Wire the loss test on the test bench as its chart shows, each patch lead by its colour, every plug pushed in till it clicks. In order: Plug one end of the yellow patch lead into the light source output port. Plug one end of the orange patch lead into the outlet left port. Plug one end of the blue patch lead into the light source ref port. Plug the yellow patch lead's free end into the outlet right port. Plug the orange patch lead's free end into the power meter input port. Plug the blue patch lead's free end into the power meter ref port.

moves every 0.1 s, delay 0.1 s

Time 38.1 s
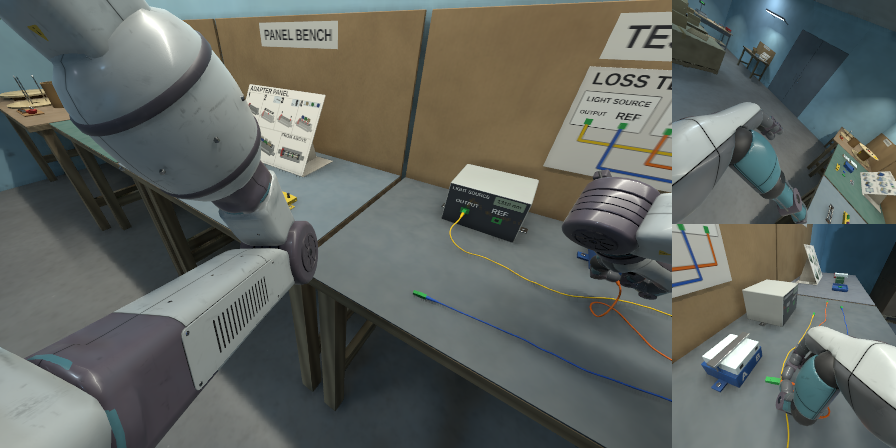C535 R637599342525588540584501445000t524547633i527567636m509556579e643528236 L400500343466541584593500538119t521514652i530370654m506370654e474583343

R512503515500504499500t501506497
R506501508
R502500502500501500500
Rt500505498i501494497
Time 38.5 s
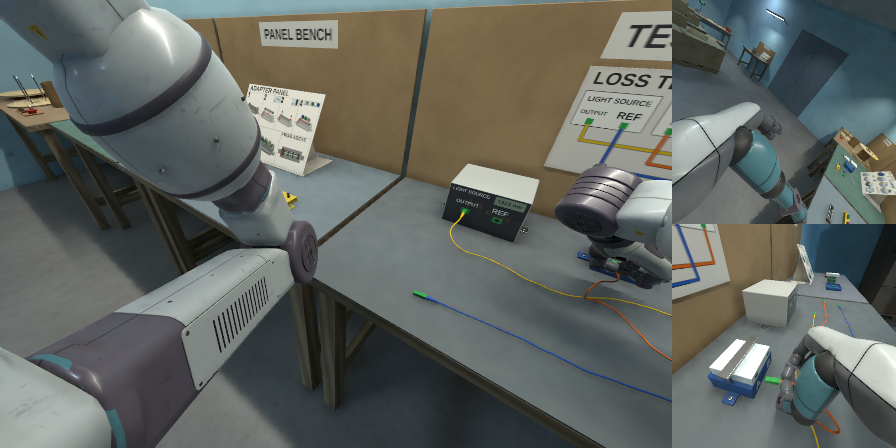C535 R641601347528588538580500441000t524547633i527567636m509556579e641529240 L400500343466541584593500538119t521514652i530370654m506370654e474583342

Rt500502499i501496498
Rm500500501
Rm500500502
Rt500503499
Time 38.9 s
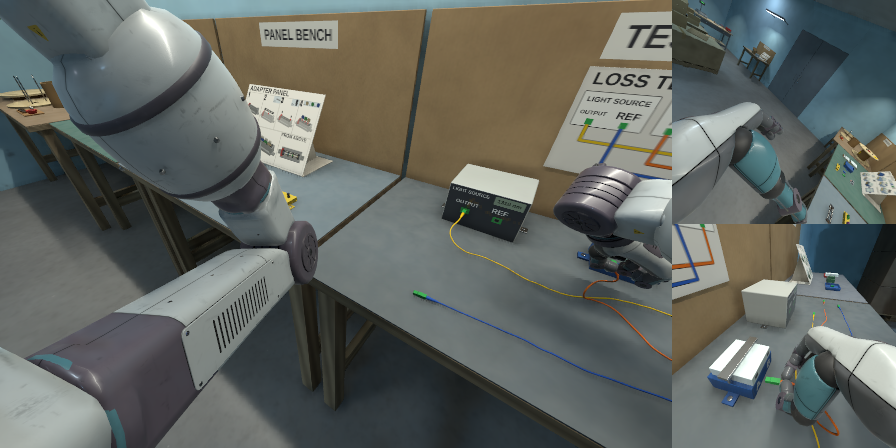C535 R641601347528588538580500440000t524547633i528567636m509556579e641529240 L400500343466541584593500538119t521514652i530370654m506370654e474583342

hold
hold
R501500502501502500500
R502500503501504500500
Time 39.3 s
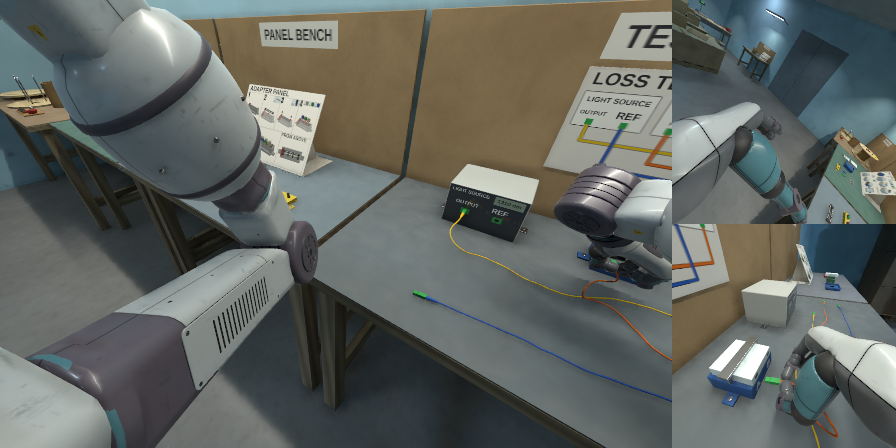C535 R641601347528588538580500440000t524547633i528567636m509556581e641529240 L400500343466541584593500538119t521514652i530370654m506370654e474583343

R502500504501505501500
R501500504501505501500e496498507
R502500504501504500500
R503500504500503500500
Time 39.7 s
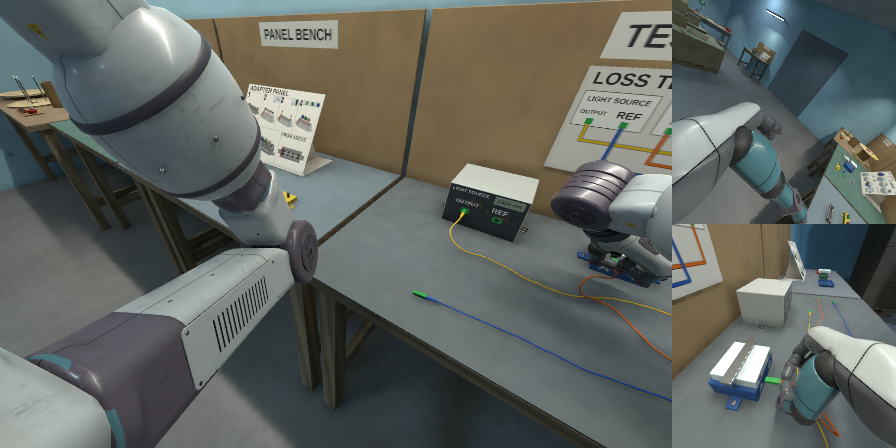C535 R642600349530588537575502434000t524547633i528567636m509556581e640529243 L400499343466541584593500538119t521514652i530370654m506370654e474583343

hold
hold
hold
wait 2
R501500502
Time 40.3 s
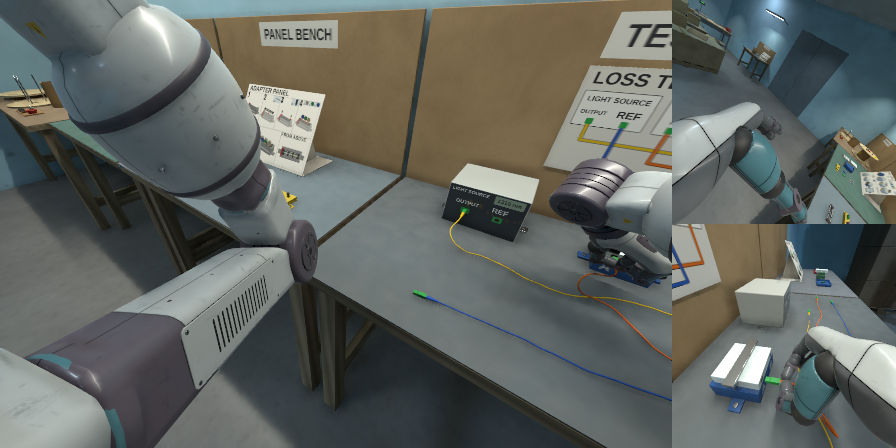C535 R643600350531588536574502433000t524547633i528567636m509556581e639529244 L400499343466541584593500538119t521514652i530370654m506370654e474583343

R503500504
R503501505
R503500504
R502500503
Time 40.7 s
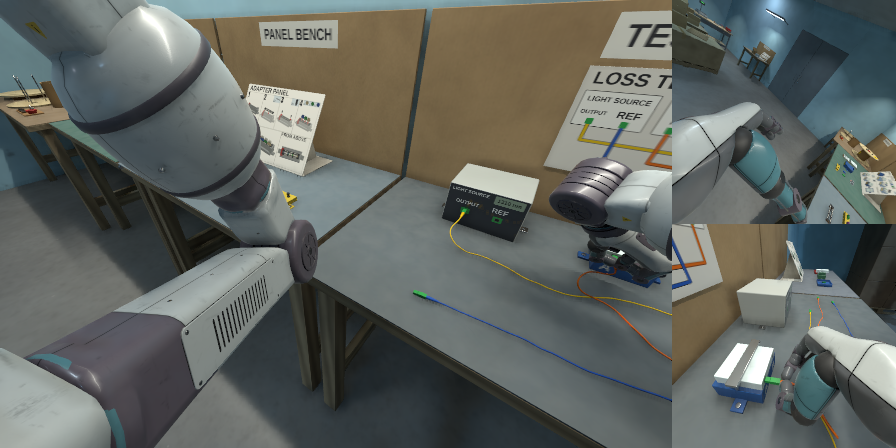C535 R644600351531588536574502433000t524547633i528567636m509556581e638529245 L400499343466541584593500538119t521514652i530370654m506370654e474583343

hold
Ri501496497
Rt501504498i501495496
Rt502505498i501494496m500500499
